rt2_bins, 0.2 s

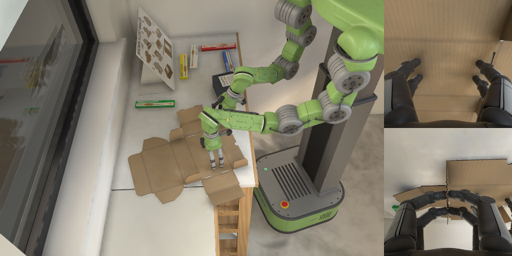R 454 -89 58, 50 1 -87, -1 100 0, 0, tips 18 -7 130, 18 7 130, -18 6 131, -18 -8 131. L 531 64 17, 1 0 -100, -1 100 0, 107, tips 18 62 147, 18 -62 147, -18 -62 146, -18 62 147. Base. Camera 788 946 1302, -13 -63 -76, -95 29 -8

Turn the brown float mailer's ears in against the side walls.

0 134 128 124 128 149 128 255 128 128 128 128 128 128 128 128 128 128 128 128 127 128 128 128 128 128 32 128 128 128 128 128 128 128 128 128 128 128 128 128 128 128
